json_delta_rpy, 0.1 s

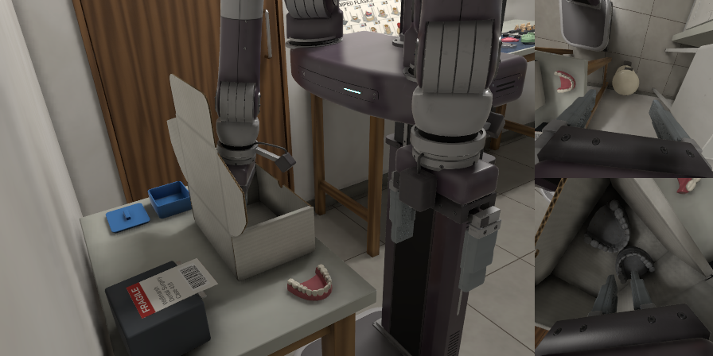R 378 22 914, 11 -7 -99, 59 81 0, 27. L 276 389 1022, -1 0 -100, 0 100 0, 94. Base. Camera 613 675 1346, -38 -81 -46, -88 46 -8

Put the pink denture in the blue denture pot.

{"right": {"position": {"x": -5.1, "y": 17.1, "z": 15.0}, "rotation": {"roll": 0.3, "pitch": 0.2, "yaw": -0.9}, "grip": 0.32}}
